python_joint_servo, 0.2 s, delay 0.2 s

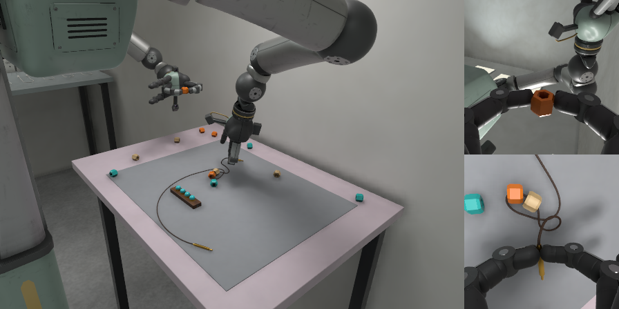R joints 69 25 -99 97 -59 -13 105, 443 -7 54, -3 28 -96, 63 75 19, 0, tips 0 -11 128, 23 86 141, 0 6 130, -23 85 141. L joints 67 59 -109 88 -10 76 -51, 412 165 221, -32 -95 0, 95 -32 -1, 16, tips 0 20 129, 23 -100 132, 0 -14 131, -23 -97 134. Torso joints 891. Base. Camera -137 -668 487, 60 67 -43, 75 -66 2
right.servo_j([1.211, 0.435, -1.737, 1.693, -1.028, -0.229, 1.839])
right.gripper.move(0.000)
right.move_thumb(0.000, -0.011, 0.128)
right.move_index(0.023, 0.086, 0.141)
right.move_middle(0.000, 0.006, 0.130)
right.move_ring(-0.023, 0.085, 0.141)
left.servo_j([1.163, 1.034, -1.908, 1.541, -0.173, 1.330, -0.882])
left.gripper.move(0.016)
left.move_thumb(0.000, 0.020, 0.129)
left.move_index(0.023, -0.100, 0.132)
left.move_middle(0.000, -0.014, 0.131)
left.move_ring(-0.023, -0.097, 0.134)
torso.move(0.891)
base.move(0.000, 0.000, 0.000)

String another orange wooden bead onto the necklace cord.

right.servo_j([1.212, 0.609, -1.757, 1.695, -0.783, 0.110, 1.013])
right.move_thumb(0.000, -0.007, 0.126)
right.move_index(0.023, 0.079, 0.145)
right.move_middle(0.000, -0.001, 0.126)
right.move_ring(-0.023, 0.079, 0.144)
left.servo_j([1.164, 1.035, -1.909, 1.541, -0.173, 1.332, -0.882])
left.gripper.move(0.013)
left.move_thumb(0.000, 0.018, 0.128)
left.move_index(0.023, -0.099, 0.132)
left.move_middle(0.000, -0.012, 0.130)
left.move_ring(-0.023, -0.100, 0.132)
